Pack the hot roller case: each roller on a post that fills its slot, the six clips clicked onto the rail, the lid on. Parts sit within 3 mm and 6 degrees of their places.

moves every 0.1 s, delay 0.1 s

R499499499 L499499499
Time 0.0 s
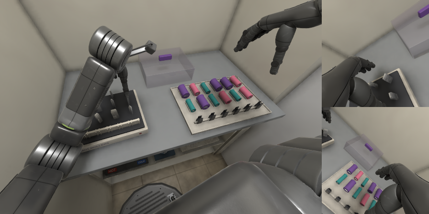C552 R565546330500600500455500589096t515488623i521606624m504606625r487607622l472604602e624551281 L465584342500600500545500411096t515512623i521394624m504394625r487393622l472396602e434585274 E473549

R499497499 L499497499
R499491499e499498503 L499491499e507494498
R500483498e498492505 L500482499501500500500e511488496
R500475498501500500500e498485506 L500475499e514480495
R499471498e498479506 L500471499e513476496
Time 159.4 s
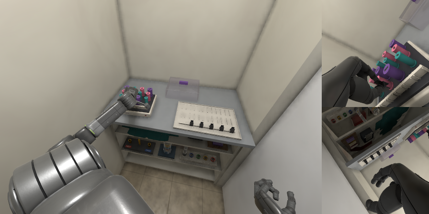C541 R596620286578500563443541571037t515520624i523573626m507573625r490540566l479539560e548631171 L448626417470584545479541411002t515465624i516440625m507455563r490458556l478458551e413602308 E544541

L448502511e479482493
L456510511
L471513508
L486509504
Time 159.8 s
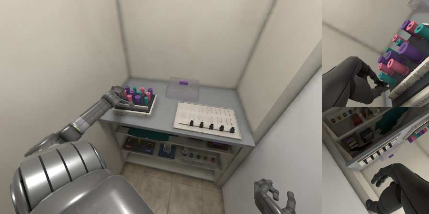C541 R596620286578500563443541571037t515520624i523573626m507573625r490540566l479539560e548631170 L429629422470584545479541411002t515465624i516440625m507455563r490458556l478458551e407597306 E544541

hold
Lt503483494r500499500
hold
hold
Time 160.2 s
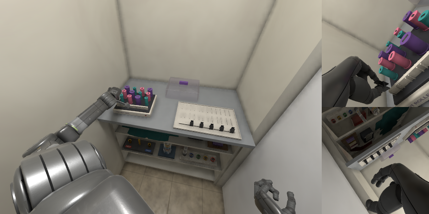C541 R596620285578500563443541571037t515520624i523573626m507573625r490540566l479539560e548631170 L427630422470584545479541411002t516465624i516440625m507455563r490457556l478458551e407597306 E544541

hold
L503499501
hold
hold
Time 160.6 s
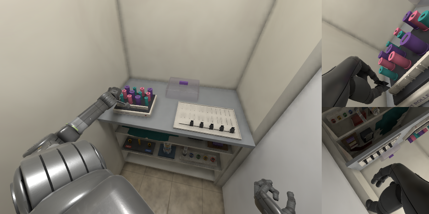C541 R596620285578500563443542571037t515520624i523573626m507573625r490540566l479539560e548631170 L427630422470584545479541411002t516465624i516440625m507455563r490457556l478458551e407597306 E544541

L502499500
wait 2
L501504499
L501508498
L502510498500501500500
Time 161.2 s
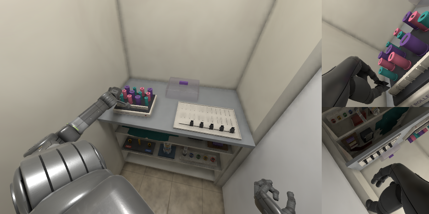C541 R596620285578500563443541571037t515520624i523573626m507573625r490540566l479539560e548631170 L427631422470584545479541411002t516465624i516440625m507455563r490457556l478458551e408598306 E544541

L502507500
L502504503
L502501506498499500500
L503499508492498501500
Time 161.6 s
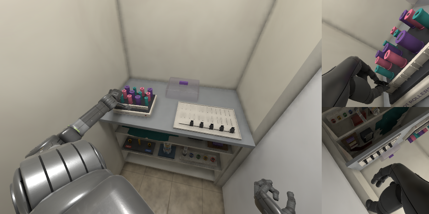C541 R596620285578500563443541571037t515520624i523573626m507573625r490540566l479539560e548631170 L428634423470584546479541411002t516465624i516440625m507455563r490457556l478458551e409598306 E544541

L504500509485496503500
L506499507484496503500
L507499503486496503500
L505500501491498501500
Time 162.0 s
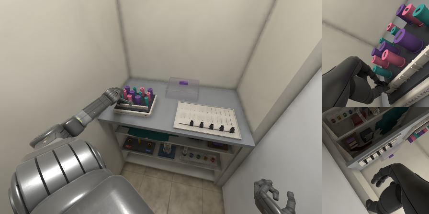C541 R596620286578500563443541571037t515520624i523573626m507573625r490540566l479539560e548631170 L428634425466589532482527405002t516465624i516440625m507455563r490457556l478458551e410592314 E544541

L502502500494499498500
L497503501495500491500
L494502502495500486500
L494501502496500488500
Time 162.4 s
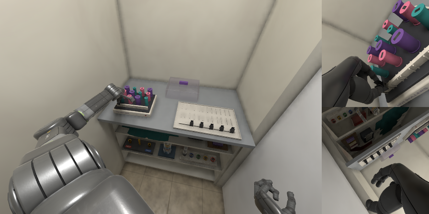C541 R596620285578500563443541571037t515520624i523573626m507573625r490540566l479539560e548631170 L429635425471593521484517403002t515465624i516440625m507455563r490457556l478458551e411589318 E544541

hold
hold
hold
hold
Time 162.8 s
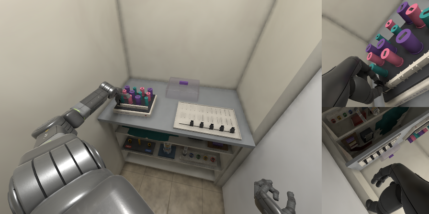C541 R596620285578500563443542571037t515520624i523573626m507573625r490540566l479539560e548631170 L428636425478596519486516402002t515465624i516440625m507455563r490457556l478458551e411588318 E544541

hold
L498503500499499495500t505475490i504524490
L496508501499499491500t505469486i505530485
L496514501499500492500t505468485i506530485
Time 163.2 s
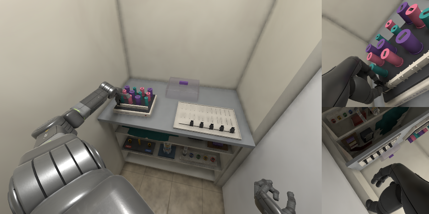C541 R596620285578500563443541571037t515520624i523573626m507573625r490540566l479539560e548631170 L427637425481597518487516402002t516465624i516441625m507455563r490457556l478458551e410588318 E544541

L499516500
L501514499499500499500i506531484
L502512499
L501504500
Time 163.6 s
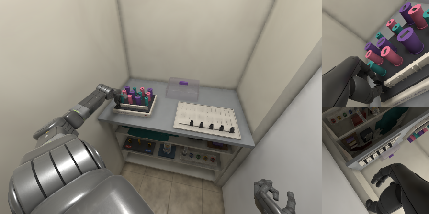C540 R596620286578500563443541571037t515520624i523573626m507573625r490540566l479539560e548631172 L426639427487597519487517402001t515464624i516440625m507455563r490457556l478458551e411589319 E544541

L501496499
L501495499
hold
hold
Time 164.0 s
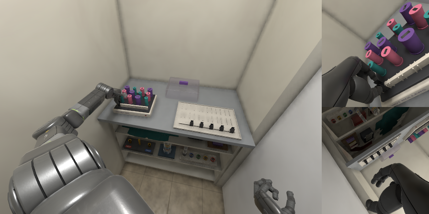C541 R596620286578500563443542571037t515520624i523573626m507573625r490540566l479539560e548631171 L426638425487598517488515402001t515464624i516441625m507455563r490457556l478458551e411588318 E544541

L502496499
hold
Lt503484494i503517494
Lt501500500i500501500
L502496498t500501500i500499500
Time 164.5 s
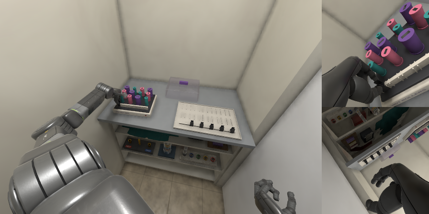C541 R597620285578500563443541571037t515520624i523573626m507573625r490540566l479539560e549631170 L427638425487598517488515402002t515464624i516440625m507455563r490457556l478458551e410588317 E544541

Lt500502500i500499500
L505490496t500499499i500501499
L512480493t500501500i500501499
L526477489t500503500i500499499e494494498
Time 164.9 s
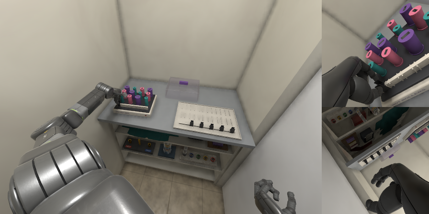C541 R596620285578500563443541571037t515520624i523573626m507573625r490540566l479539560e548631170 L427636424487598517488516402004t515465624i516436626m507455563r490457556l478458551e409588317 E544541

L543485487t500505500m500500502r500501502l500501501
L557495488t500504500i499499500m500502504r500502503l500501504
L564499489i499500500m500502507r500501503l500501503
L564499490m500502505r500501506l501501505
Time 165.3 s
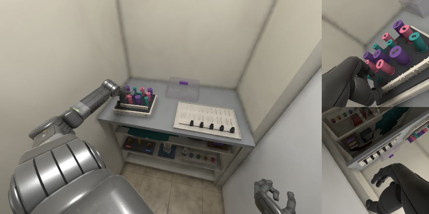C541 R596620285578500563443541571037t515520624i523573626m507573625r490540566l479539560e548631171 L443631420487598517488516402008t515470624i515436625m507456566r490458558l478459553e412590319 E544541

L563499489m499500506r500501505
L564499489m499499504r500500504l500500503
L563499488m500499504r500500502l500500502
L563499488r500500502
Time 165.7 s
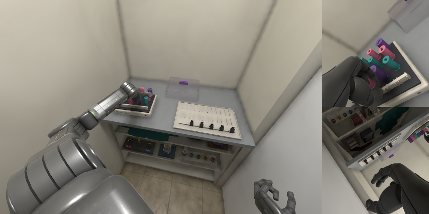C541 R596620285578500563443541571037t515520624i523573626m507573625r490540566l479539560e548631170 L466631416487598517488516402008t515470624i515436625m506457572r490459564l478460557e423596323 E544541

L562500486
L561501484500501499500l501500501
L561501482501502498500
L560502479501502497500l500501501
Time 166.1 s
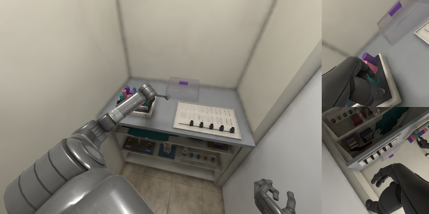C541 R596620285578500563443541571037t515520624i523573626m507573625r490540566l479539560e548631170 L489632411488598517487516402009t515470624i515436625m507457574r490459565l479460559e437603325 E544541

L559502478501502497500
L559503476500502497500
L559502477500503497500
L559503476500503497500e537509498
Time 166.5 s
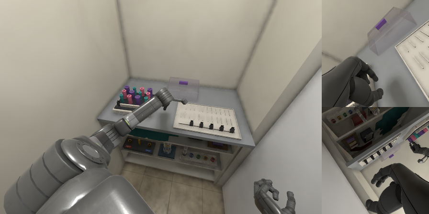C541 R596620286578500563443541571037t515520624i523573626m507573625r490540566l479539560e548631171 L511633403492598518485517403009t515470624i515436625m507457574r490459566l478461560e451608325 E544541

L559503477501502497500e538507497
L558503476501502497500
L559503476501502497500
L552509479500502497500
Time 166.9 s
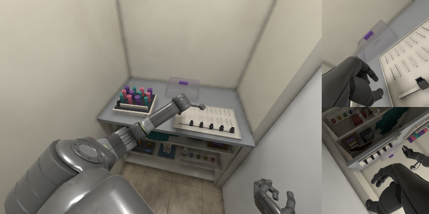C541 R596620286578500563443541571037t515520624i523573626m507573625r490540566l479539560e547631171 L533634395496598519483518403009t515470624i515436625m507457574r490459566l478461560e465611323 E544541

L542520484
L525522491500501499500
L512514496
L503504499
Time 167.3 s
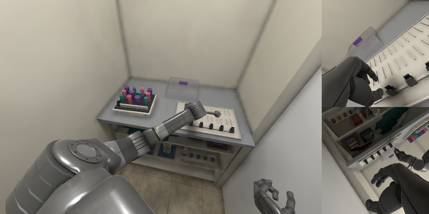C541 R596620286578500563443541571037t515520624i523573626m507573625r490540566l479539560e547631171 L547641390498598519482519403009t515470624i515436625m507457574r490459566l478461560e474612321 E544541

hold
hold
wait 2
L499499500
L498499499
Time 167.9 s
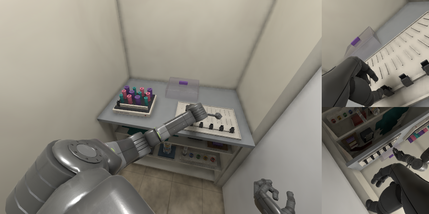C541 R596620286578500563443541571037t515520624i523573626m507573625r490540566l479539560e547631171 L547641389499598519482519404009t515470624i515436625m507457574r490459566l478461560e474612320 E544541

hold
hold
hold
L500508499
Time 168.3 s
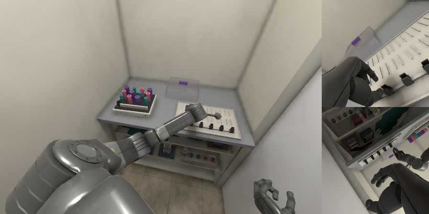C541 R596620286578500563443541571037t515520624i523573626m507573625r490540566l479539560e547631171 L547641389499598519482519404009t515470624i515436625m507457574r490459566l478461560e474613320 E544541

L500517499
L500521498
L500516499
L500508499
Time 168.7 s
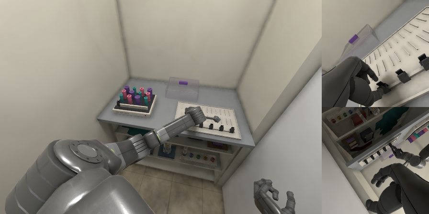C541 R596620286578500563443541571037t515520624i523573626m507573625r490540566l479539560e547631171 L547648389499598519482519404009t515470624i515436625m507457574r490459566l478461560e473614319 E544541

hold
hold
Lt500499500i500501500
Lt500497500i501504500
hold
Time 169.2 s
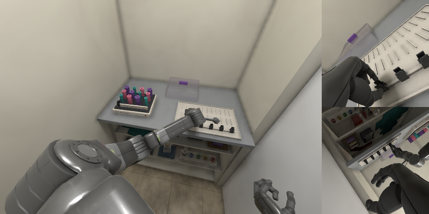C541 R596620286578500563443541571037t515520624i523573626m507573625r490540566l479539560e547631171 L547649389499598519482519404007t515469624i515437625m507457574r490459566l478461560e473614318 E544541

Lt499497500i500504500
Lt500497500i500504500
Lt500499500i500501500
Lt501493498i501507497m500500498r500500499l501499498
Lt501487496i502513495m500500497r500500497
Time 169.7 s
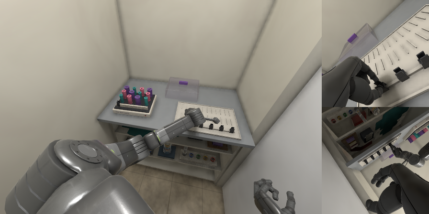C541 R596620286578500563443541571037t515520624i523573626m507573625r490540566l479539560e547631171 L547649389499598519482519404004t515467624i516440625m507457574r490459565l478461559e473614318 E544541

Lt502485495i503515494m500500497l501499497
Lt502485495m500500497r500500497
Lm500500497r500500497l500500498
Lt501485495m500500497l500500498
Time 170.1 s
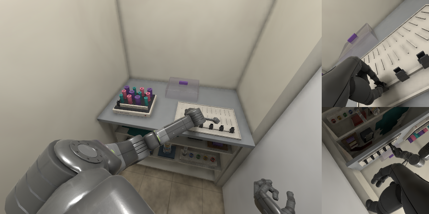C541 R596620286578500563443541571037t515520624i523573626m507573625r490540566l479539560e547631171 L547649389499598519482519404002t516466624i517441625m507456569r490459561l479460556e473614318 E544541

Lm500500497r500500497l500500498
hold
L500496500m500500497r500499497l500499498
L500490500
L495478502501500501500m500500497r500499498l500499498
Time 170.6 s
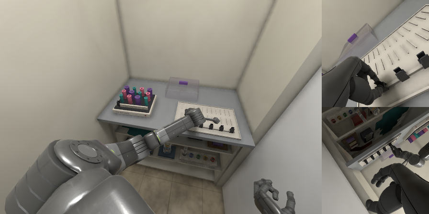C541 R596620286578500563443541571037t515520624i523573626m507573625r490540566l479539560e547631171 L547648389499598519482519404002t515466624i517441625m507456565r490459558l478459553e473614319 E544541

L487466504502500501500e489493511
L473464509504499503500t502485495m500499498r499499498l500499498e478492513
L457473513505499504500
L447484517506499505500
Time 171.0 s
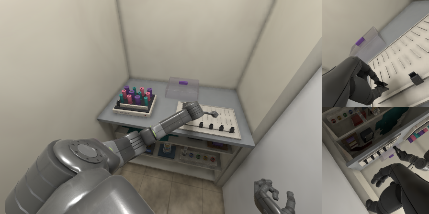C541 R596620286578500563443541571037t515520624i523573626m507573625r490540566l479539560e547631171 L538636392495597524482522404002t515466624i517441625m507456563r490458556l478458551e466611323 E544541

L443488518506499505500
L443489519507499505500
L443489519507499505500
L443489519507500505500
